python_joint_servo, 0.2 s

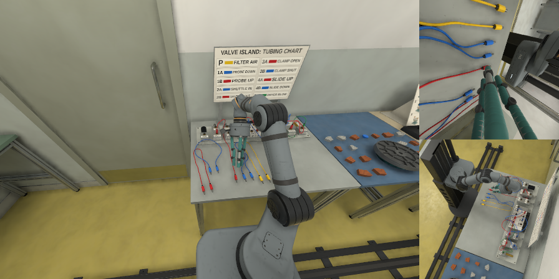R joints 42 -50 43 73 -36 130 -2, 425 -14 66, -65 10 -75, -50 -80 33, 28. Torso joints 597. Base. Head -5 44. Camera 22 162 635, 72 -6 -69, -9 -100 0
arm.servo_j([0.734, -0.875, 0.751, 1.281, -0.629, 2.271, -0.027])
arm.gripper.move(0.028)
torso.move(0.597)
base.move(0.000, 0.000, 0.000)
head.move(-0.086, 0.767)

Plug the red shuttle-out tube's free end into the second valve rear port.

arm.servo_j([0.665, -0.827, 0.848, 1.293, -0.687, 2.347, -0.132])
